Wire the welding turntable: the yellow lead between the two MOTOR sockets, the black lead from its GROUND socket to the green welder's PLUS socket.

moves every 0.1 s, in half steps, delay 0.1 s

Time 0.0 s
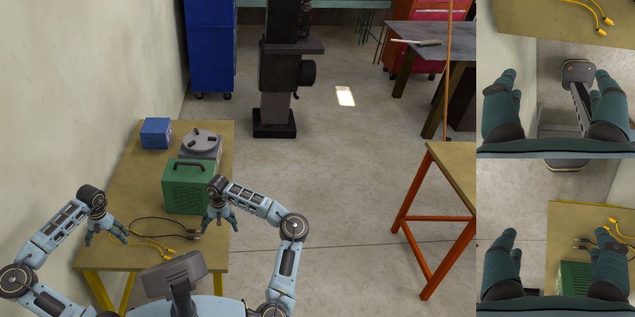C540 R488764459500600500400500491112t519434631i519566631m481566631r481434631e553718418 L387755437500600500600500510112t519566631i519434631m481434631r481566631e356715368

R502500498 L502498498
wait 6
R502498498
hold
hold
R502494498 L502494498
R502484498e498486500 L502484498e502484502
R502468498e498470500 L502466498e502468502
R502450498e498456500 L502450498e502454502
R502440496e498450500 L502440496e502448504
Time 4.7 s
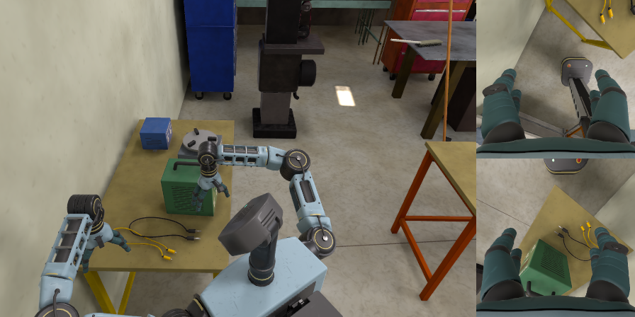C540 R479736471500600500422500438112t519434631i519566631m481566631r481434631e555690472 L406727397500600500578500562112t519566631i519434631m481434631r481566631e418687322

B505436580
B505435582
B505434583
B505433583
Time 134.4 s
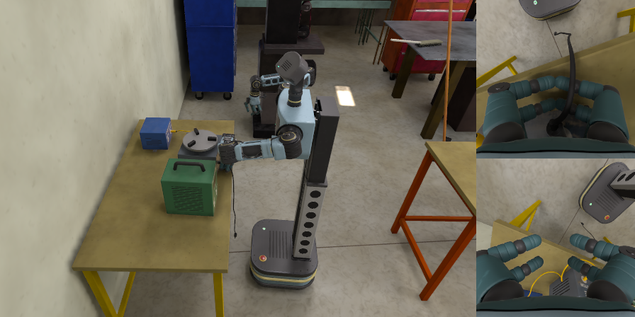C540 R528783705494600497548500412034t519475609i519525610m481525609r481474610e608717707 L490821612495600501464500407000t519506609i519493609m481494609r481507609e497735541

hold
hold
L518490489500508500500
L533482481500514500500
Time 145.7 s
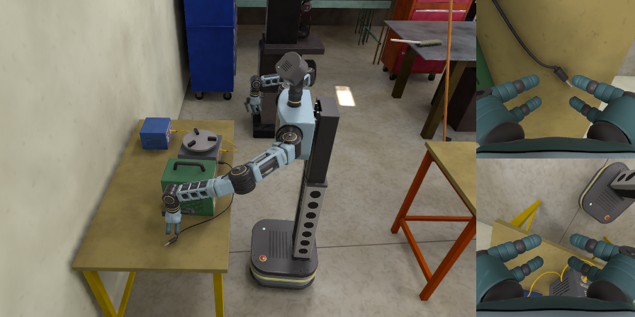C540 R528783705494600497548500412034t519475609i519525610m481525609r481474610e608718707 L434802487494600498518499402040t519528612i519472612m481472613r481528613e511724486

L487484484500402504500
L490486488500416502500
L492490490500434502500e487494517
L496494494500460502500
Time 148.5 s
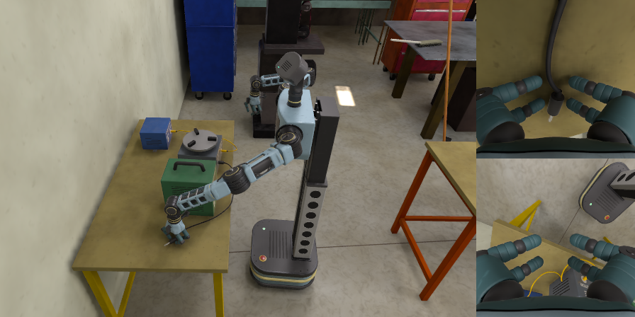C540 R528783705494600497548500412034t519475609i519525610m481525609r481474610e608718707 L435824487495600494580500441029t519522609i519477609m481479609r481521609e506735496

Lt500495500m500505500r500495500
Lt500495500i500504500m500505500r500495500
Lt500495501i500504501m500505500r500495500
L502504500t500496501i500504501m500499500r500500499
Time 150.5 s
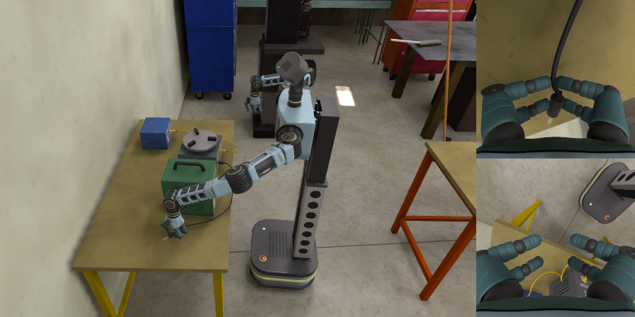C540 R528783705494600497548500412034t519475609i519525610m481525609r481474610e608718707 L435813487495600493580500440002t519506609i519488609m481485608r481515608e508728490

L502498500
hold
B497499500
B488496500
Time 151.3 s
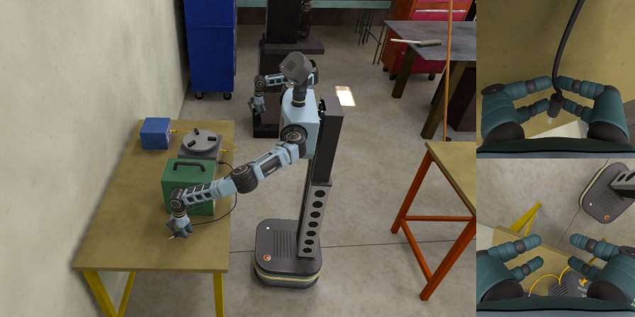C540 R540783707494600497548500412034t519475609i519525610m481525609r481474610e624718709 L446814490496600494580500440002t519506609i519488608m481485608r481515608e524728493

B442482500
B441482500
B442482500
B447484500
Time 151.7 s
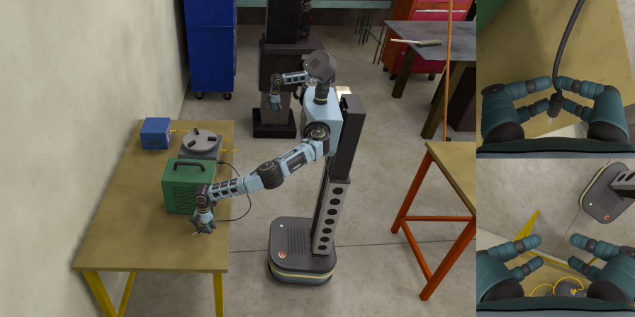C540 R567783713494600497548500412034t519475609i519525610m481525609r481474610e649718716 L473813496495600494580500440002t519506609i519488608m481485608r481515608e549728499

B454486500
B463489499
B474492500
B487496500
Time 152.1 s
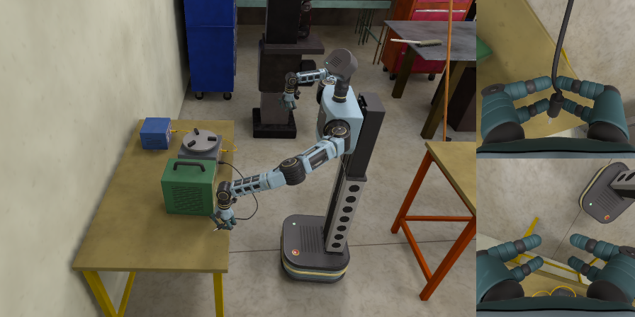C540 R587783718493600497548500412034t519475609i519525610m481525609r481474610e666718720 L493812500495600493580500440002t519506609i519488608m481485608r481515608e566728503

hold
hold
hold
hold
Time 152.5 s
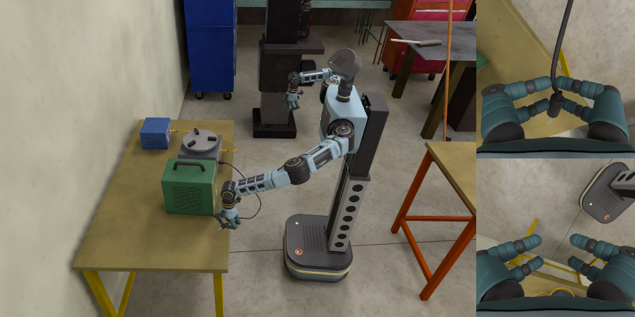C540 R587783718494600497548500412034t519475609i519525610m481525609r481474610e667718720 L494813500496600494580500440002t519506609i519488608m481485608r481515608e567728504

hold
hold
hold
hold
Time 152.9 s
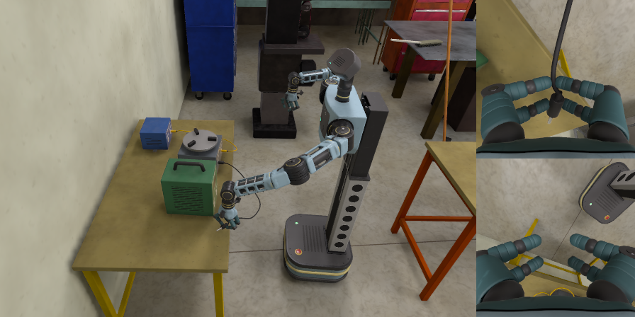C540 R588783718494600497548500412034t519475609i519525610m481525609r481474610e667718720 L494813500495600494580500440002t519506609i519488608m481485608r481515608e567728503

hold
hold
hold
hold
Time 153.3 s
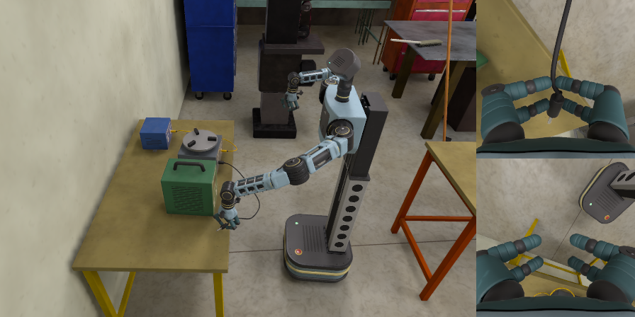C540 R588783718494600497548500412034t519475609i519525610m481525609r481474610e668718720 L494813500496600494580500440002t519506609i519488608m481485608r481515608e567728503

hold
hold
hold
Li500517487
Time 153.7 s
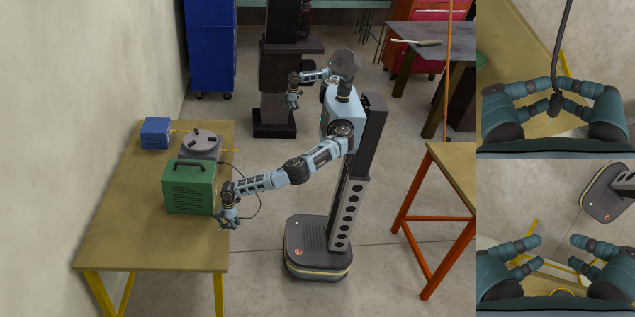C540 R588783718494600497548500412034t519475609i519525610m481525609r481474610e667718720 L494813500496600494580500440002t519506609i519488608m481485608r481515608e567728503

hold
hold
hold
L509494514500510500500
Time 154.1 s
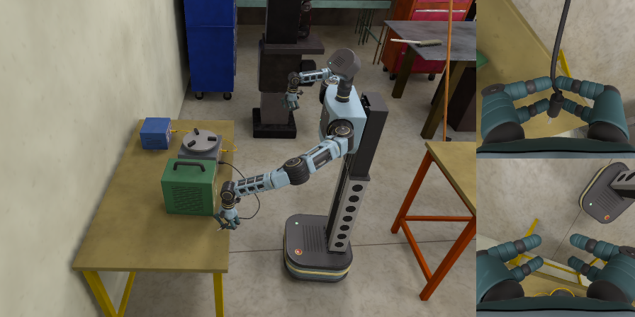C540 R588783718494600497548500412034t519475609i519525610m481525609r481474610e667718720 L494813500496600494580500440002t519506609i519489607m481485608r481515608e567728503

L517488529500520500500
L528480551500536500500
L537474571500548502500
L537474587500556502500
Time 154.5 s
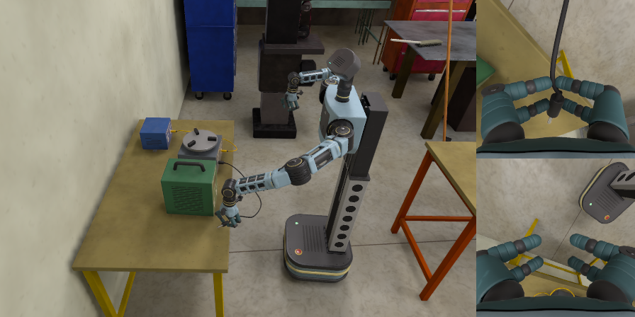C540 R588783718494600497548500412034t519475609i519525610m481525609r481474610e667718720 L497811506494600494572500430002t519506609i519489607m481485608r481515608e570725499

L536476597500558500500
L528486605500556500500
L520494613500554500500
L511502620500550500500
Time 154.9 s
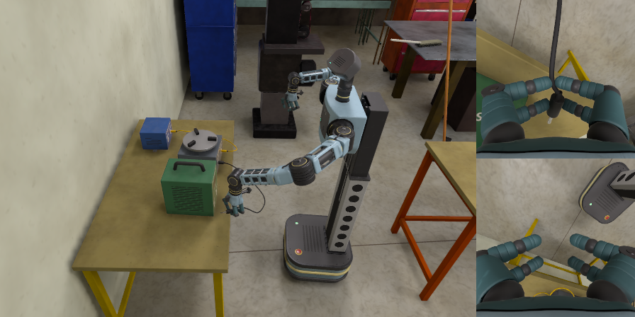C540 R588783718494600497548500412034t519475609i519525610m481525609r481474610e667718720 L502808522492600496546500411002t519506609i519489607m481485608r481515608e571723498

L505510624500548500500
L501518620502540500500
L496526610502530500500e462514561
L493528588502518500500e466514559
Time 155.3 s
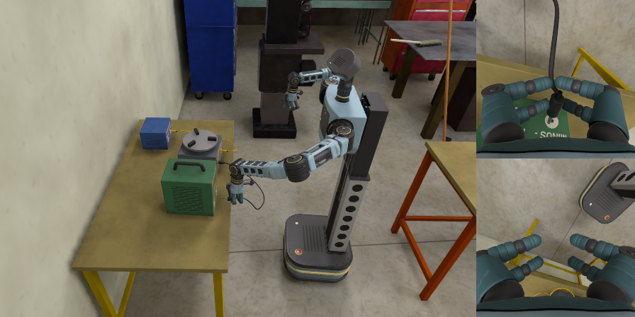C540 R588783718494600497548500412034t519475609i519525610m481525609r481474610e667718720 L502810543491600498521500402001t519506609i519489607m481485608r481515608e564725506

L494528564
L497520536
hold
L500502504
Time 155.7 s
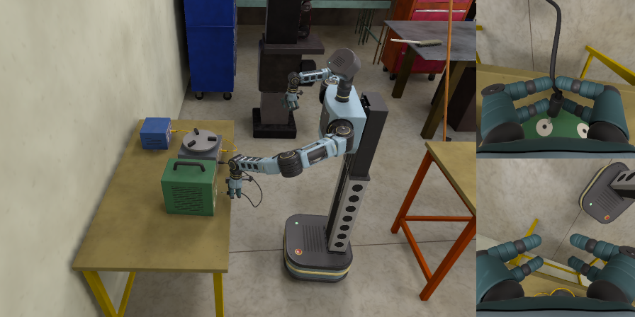C540 R588783718494600497548500412034t519475609i519525610m481525609r481474610e668718720 L501814553491600498515500401001t519506609i519489607m481485608r481515608e561727513

hold
hold
L502500500
hold
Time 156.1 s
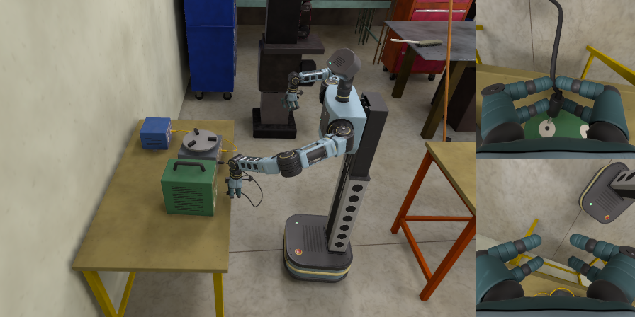C540 R588783718494600497548500412034t519475609i519525610m481525609r481474610e668718720 L500815554491600499515500401001t519507609i519489607m481485608r481515608e561727513

hold
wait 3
L490496498500498496500
L478494501500498492500
L474496501
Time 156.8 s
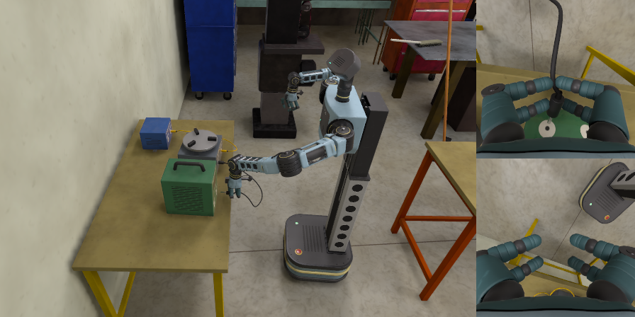C540 R588783718494600497548500412034t519475609i519525610m481525609r481474610e668718720 L499814554493600499516500401001t519507609i519489606m481485608r481515608e560727515

L476498501502498496500
L478498501i500516489
L480498501
L480498499
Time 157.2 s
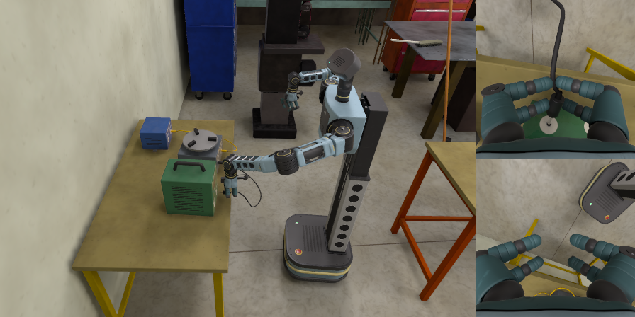C540 R588783718494600497548500412034t519475609i519525610m481525609r481474610e668718720 L495814554495600499517500401001t519507609i519489606m481485608r481515608e559729519

L482498501
L486498501
hold
hold
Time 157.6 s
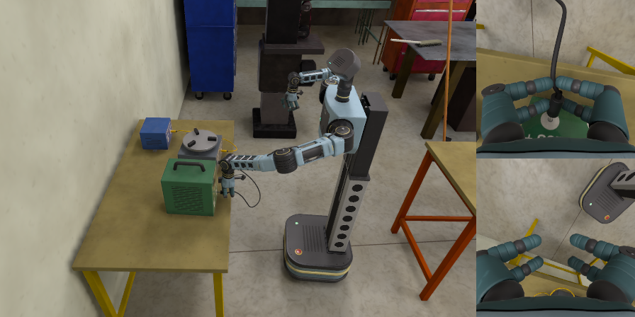C540 R588783718494600497548500412034t519475609i519525610m481525609r481474610e668718720 L492814554495600499517500401001t519507609i519490606m481485608r481515608e558730522

Lm500516487
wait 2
L494498498500502502500
L488500498500504504500
L484500499500506508500
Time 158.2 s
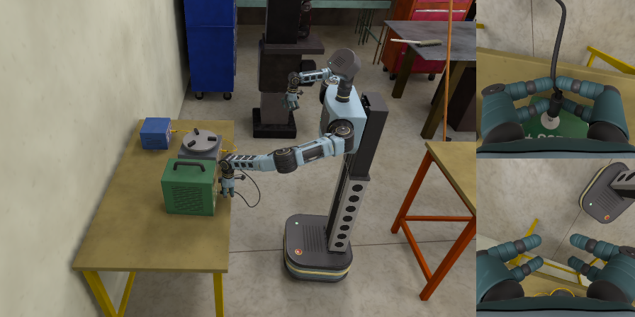C540 R588783718494600497548500412034t519475609i519525610m481525609r481474610e667718720 L492814554494600499517500401001t519507609i519490606m481485608r481515608e558730522

L482500501500508510500
L484500499500506510500
L482498499500506510500
L478500501500504506500
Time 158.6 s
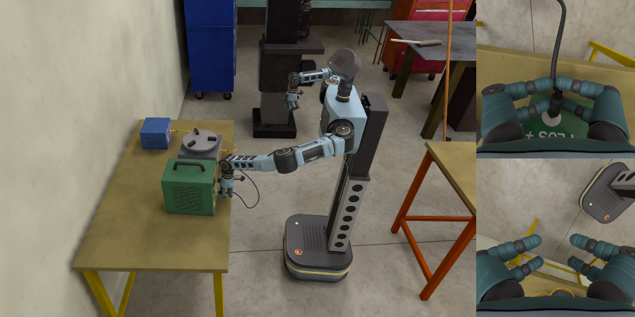C540 R588783718494600497548500412034t519475609i519525610m481525609r481474610e667718720 L490814554489599500513501401001t519507609i519490606m481486608r481516608e558730522

L474498501500502502500
L470498501500500498500
L466498501
hold
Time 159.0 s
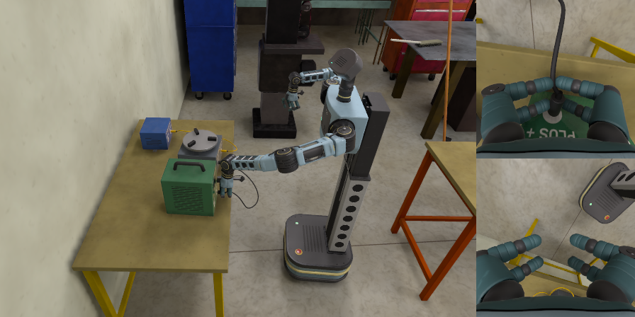C540 R589782718494600497548500412034t519475609i519525610m481525609r481474610e667718720 L487814554488599500513501401001t519507609i519490606m481486608r481516608e557731525

hold
L484500499500500500500
hold
hold
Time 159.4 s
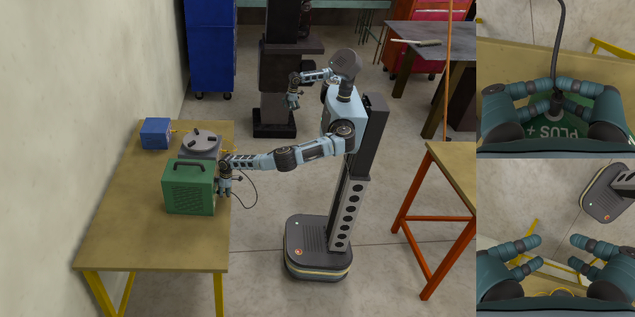C540 R589782718493600497548500412034t519475609i519525610m481525609r481474610e667718720 L487814555489599499513501401001t519507609i519490606m481486608r481516608e557731526

hold
hold
hold
L494500498500500498500
L500500498500500496500
